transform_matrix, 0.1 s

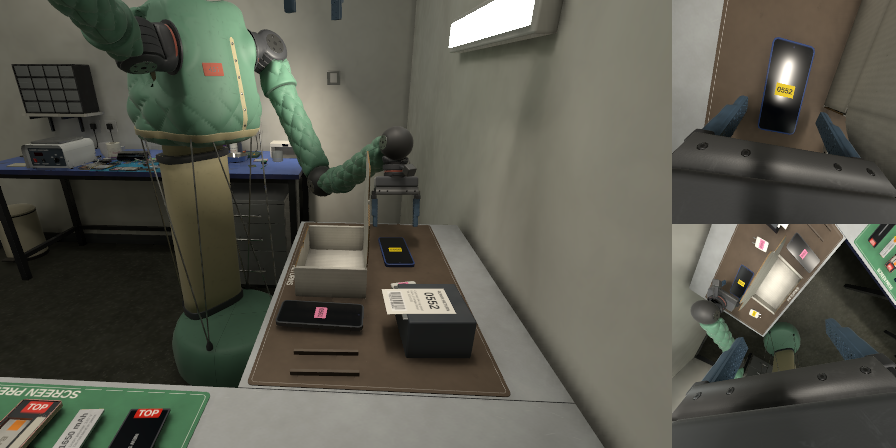R 781 -214 1373, 0 0 -100, 0 -100 0, 110. L 834 28 898, 20 -23 -95, -75 -66 0, 96. Base. Camera 1308 -764 1263, -60 70 -38, 76 65 0
right matrix: 1.000 0.000 -0.002 0.781 0.000 -1.000 0.002 -0.214 -0.002 -0.002 -1.000 1.373; gripper: 0.110
left matrix: 0.630 -0.750 0.200 0.834 -0.714 -0.661 -0.232 0.028 0.306 0.004 -0.952 0.898; gripper: 0.096
base: 0.000 0.000 0.000

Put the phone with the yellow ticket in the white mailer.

right matrix: 1.000 0.000 -0.001 0.781 0.000 -1.000 0.001 -0.214 -0.001 -0.001 -1.000 1.373
left matrix: 0.627 -0.750 0.210 0.833 -0.714 -0.661 -0.232 0.028 0.312 -0.005 -0.950 0.870
